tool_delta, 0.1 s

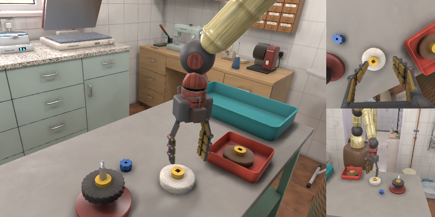R 95 414 568, 2 100 0, 95 -2 32, 80. Camera 501, 3 43 90, 100 -6 0

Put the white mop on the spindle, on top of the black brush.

R497474516502500501500
